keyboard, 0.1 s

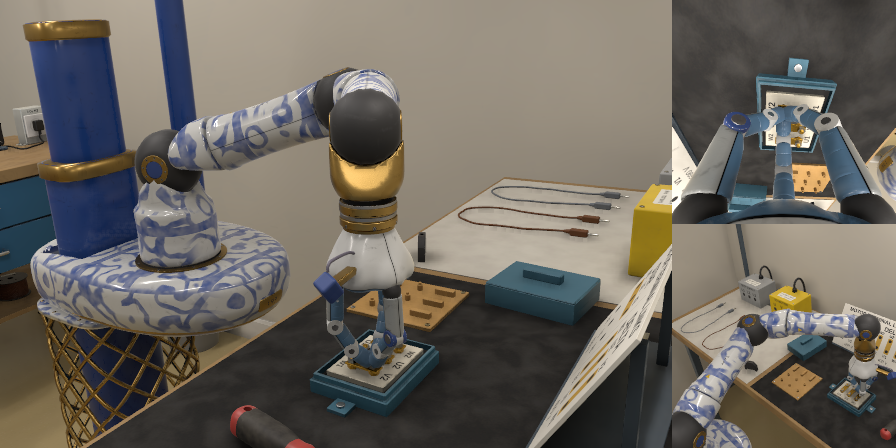R 23 354 626, -1 100 -1, -52 0 85, 0, tips 0 -6 144, 6 3 145, -6 3 145. Base. Camera 402, -2 31 95, 100 5 0

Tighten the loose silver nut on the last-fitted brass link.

> r1 q5 z10 thumb 0 -4 1 index 5 3 2 middle -5 3 2
